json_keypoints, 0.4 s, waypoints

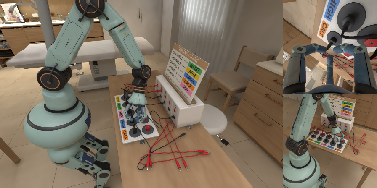R 315 -184 76, -26 -44 -86, 96 -5 -26, 21, tips 0 -19 133, 16 9 133, -16 9 133. Base. Camera 232 -704 612, 18 80 -57, 97 -24 -2
{"arm": {"points": [346.5, -131.4, 179.0, 295.5, -183.2, 81.3, 335.2, -185.4, 70.4], "thumb": [0.0, -18.7, 132.8], "index": [15.9, 9.1, 132.6], "middle": [-16.2, 9.4, 132.9]}, "base": [0.0, 0.0, 0.000]}

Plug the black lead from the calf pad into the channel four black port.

{"arm": {"points": [373.5, -175.0, 254.5, 332.0, -207.4, 144.7, 372.3, -214.8, 139.4], "index": [15.7, 9.1, 132.5], "middle": [-16.6, 9.9, 133.2]}, "base": [-0.1, 0.0, 0.000]}
